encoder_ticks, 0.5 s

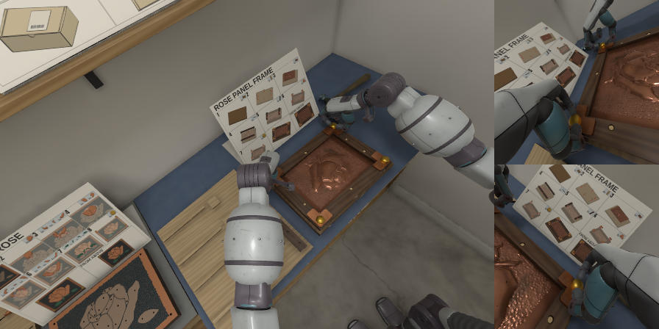R joints 32 15 -11 90 26 -70 -9, 754 -193 847, 4 2 -100, 94 35 4, 8, tips 24 37 133, 26 78 135, 8 54 83. L joints 41 34 -40 92 50 -58 -9, 712 137 845, 4 -1 -100, -74 67 -4, 8, tips 24 -37 133, 26 -78 135, 9 -54 83. Torso joints 557. Base. Camera 341 328 1607, 52 -16 -84, -52 -84 -16
2409,2224,1919,3069,2345,1256,1945,8,24,37,133,26,78,135,8,54,83,2514,2433,1593,3097,2613,1390,1941,8,24,-37,133,26,-78,135,9,-54,83,557,0,0,2048

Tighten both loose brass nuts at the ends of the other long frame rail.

2384,2053,1963,3097,1826,1155,2434,0,25,42,131,27,73,133,9,55,79,2654,2392,1525,2872,3018,1200,1263,0,25,-42,131,27,-73,133,9,-55,79,556,0,0,2048
